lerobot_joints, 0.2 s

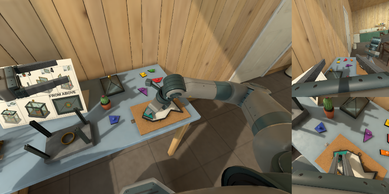R joints 57 44 -68 135 -124 88 43, 495 -126 59, 30 25 -92, 64 -77 0, 15. L joints 26 54 -9 120 -73 48 -32, 588 215 312, 46 -88 -14, -89 -46 -1, 128. Torso joints 637. Camera 131 -18 600, 64 -16 -75, -24 -97 0
{"right_j1.pos": 56.9, "right_j2.pos": 44.0, "right_j3.pos": -68.1, "right_j4.pos": 135.5, "right_j5.pos": -124.3, "right_j6.pos": 87.7, "right_j7.pos": 42.7, "right_grip.pos": 11, "left_j1.pos": 26.3, "left_j2.pos": 54.1, "left_j3.pos": -9.3, "left_j4.pos": 119.9, "left_j5.pos": -73.0, "left_j6.pos": 48.1, "left_j7.pos": -32.1, "left_grip.pos": 100, "t1.pos": 637.2}

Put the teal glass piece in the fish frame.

{"right_j1.pos": 56.2, "right_j2.pos": 44.1, "right_j3.pos": -68.4, "right_j4.pos": 135.1, "right_j5.pos": -125.2, "right_j6.pos": 87.1, "right_j7.pos": 42.3, "right_grip.pos": 0, "left_j1.pos": 26.3, "left_j2.pos": 54.1, "left_j3.pos": -9.3, "left_j4.pos": 119.9, "left_j5.pos": -73.0, "left_j6.pos": 48.1, "left_j7.pos": -32.1, "left_grip.pos": 100, "t1.pos": 637.2}
